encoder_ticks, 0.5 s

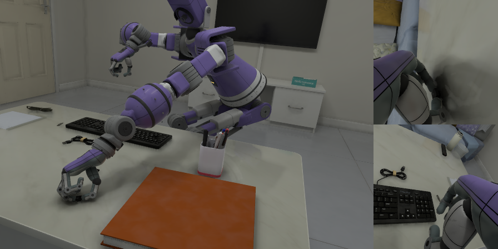R joints 137 43 -83 136 -121 89 -100, 510 -60 662, 0 0 -100, 98 21 0, 12, tips 17 28 106, 17 67 108, 6 43 74, -10 40 66. L joints -60 141 60 24 108 -15 -30, 757 552 450, 11 55 -83, -98 20 0, 4, tips 18 -32 106, 18 -60 107, 6 -43 70, -10 -40 62. Torso joints 71. Camera 801 1211 890, -43 -85 -32, -90 43 8
3605,2537,1107,3594,670,3058,911,12,17,28,106,17,67,108,6,43,74,-10,40,66,1368,3657,2729,2317,3282,1877,1706,4,18,-32,106,18,-60,107,6,-43,70,-10,-40,62,71

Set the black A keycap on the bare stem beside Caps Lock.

3606,2537,1108,3594,672,3059,911,12,17,28,106,18,66,108,6,43,74,-10,40,65,1509,3635,2453,2509,3003,1924,2198,2,18,-34,106,18,-57,107,6,-44,68,-10,-41,60,70
